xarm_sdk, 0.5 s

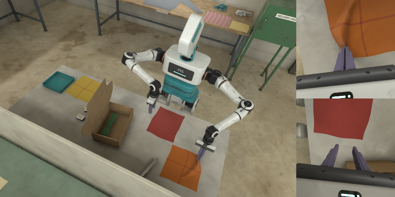R 432 -69 158, 0 0 -100, 100 7 0, 48. L 539 385 27, 29 2 -96, 7 -100 0, 3. Base. Camera 1275 281 1327, -59 -28 -75, -49 87 7
right.set_servo_cartesian([432.1, -69.4, 157.7, -179.8, 0.2, 93.9])
right.set_gripper_position(320)
left.set_servo_cartesian([538.8, 385.3, 27.1, -180.0, -17.2, 3.9])
left.set_gripper_position(17)
base.move(0.0, 0.0, 0.0)

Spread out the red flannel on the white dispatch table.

left.set_servo_cartesian([494.0, 411.3, 27.4, -180.0, -17.0, 3.9])
left.set_gripper_position(21)
